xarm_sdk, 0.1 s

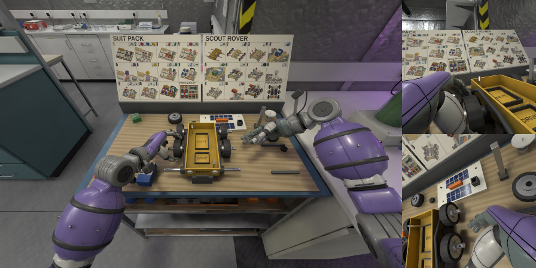R 516 -168 944, -31 87 -39, 72 -5 -70, 91, tips 15 -6 124, 24 101 126, 6 100 126, -10 41 66. L 513 90 903, 32 -56 -76, -92 0 -38, 66, tips 14 -5 124, 23 -87 126, 6 -87 125, -10 -44 56. Base. Head 0 45. Camera 166 1 1322, 71 0 -70, 0 -100 0
right.set_servo_cartesian([515.8, -168.3, 944.2, -119.0, -37.3, 38.2])
right.set_gripper_position(808)
right.move_thumb(14.7, -6.2, 124.4)
right.move_index(24.0, 100.6, 125.6)
right.move_middle(6.4, 99.6, 125.6)
right.move_ring(-9.8, 40.7, 65.5)
left.set_servo_cartesian([513.2, 89.7, 903.2, -153.4, -31.4, -104.6])
left.set_gripper_position(588)
left.move_thumb(13.8, -5.4, 124.2)
left.move_index(23.2, -86.7, 125.6)
left.move_middle(5.9, -87.0, 125.2)
left.move_ring(-10.4, -43.6, 55.7)
base.move(0.0, 0.0, 0.0)
head.move(0.0, 44.8)

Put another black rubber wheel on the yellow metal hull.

right.set_servo_cartesian([525.8, -181.6, 942.3, -127.0, -32.9, 44.1])
right.set_gripper_position(816)
right.move_thumb(14.8, -6.7, 124.4)
right.move_index(23.9, 100.7, 125.7)
right.move_middle(6.3, 100.4, 125.5)
right.move_ring(-9.9, 41.1, 65.4)
left.set_servo_cartesian([511.5, 90.7, 905.2, -153.4, -31.5, -104.7])
left.set_gripper_position(609)
left.move_thumb(14.3, -4.1, 124.2)
left.move_index(23.2, -89.2, 125.6)
left.move_middle(5.9, -89.1, 125.2)
left.move_ring(-10.4, -43.2, 55.7)
base.move(0.0, 0.1, 0.0)
